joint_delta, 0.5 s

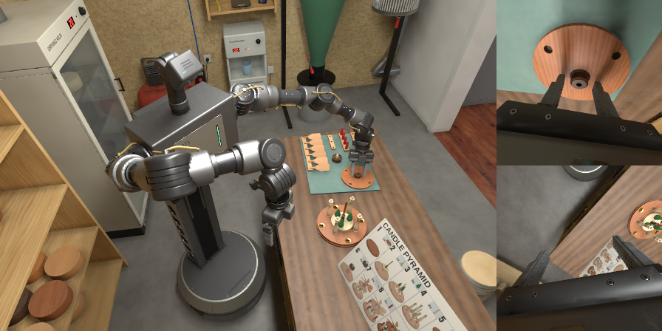R joints 124 4 -110 89 -73 34 160, 520 -44 421, 0 0 -100, -26 97 0, 110. L joints 62 64 -100 46 -45 33 27, 458 651 43, 20 -28 -94, 82 58 0, 48. Torso joints 837. Base. Camera 867 -446 1219, -53 47 -71, 72 69 -8

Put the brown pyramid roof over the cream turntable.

L492499504500509494502460 B500500500
